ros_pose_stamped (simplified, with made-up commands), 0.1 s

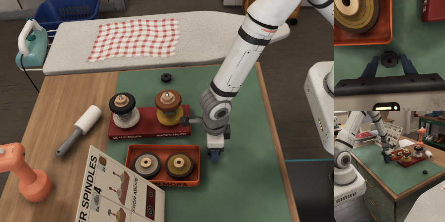R 501 169 27, 1 0 -100, 0 -100 0, 54. Base. Camera 542 739 903, 10 -64 -76, -99 -3 -10
pose: {position: {x: 0.5011, y: 0.1691, z: 0.0273}, orientation: {x: 1.000, y: 0.000, z: 0.004, w: 0.002}}
gripper: {position: 0.0539}
base: {forward: 0.0000, left: 0.0000, turn_left: 0.000}

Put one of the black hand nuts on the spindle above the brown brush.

pose: {position: {x: 0.5013, y: 0.1691, z: 0.0280}, orientation: {x: 1.000, y: 0.005, z: 0.004, w: 0.002}}
gripper: {position: 0.0138}
